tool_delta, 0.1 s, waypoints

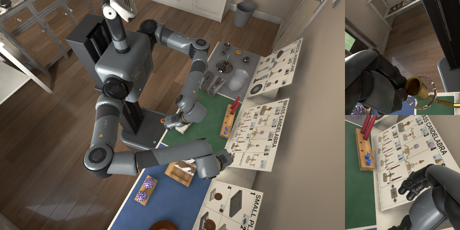R 203 776 157, 0 100 0, 89 0 45, 60, tips 16 8 124, 27 85 124, 6 85 125, -13 40 66. L -2 805 348, 2 100 5, 100 -2 2, 0, tips 18 -50 118, 24 -56 126, 6 -48 121, -14 -43 57. Base. Camera 996, 0 89 45, 100 0 0

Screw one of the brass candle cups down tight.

R500501500500500500501t500500500i500500500m500499500r500500500 L510510505499502493500t499513501i501497499m500489502r500502506 B500500500
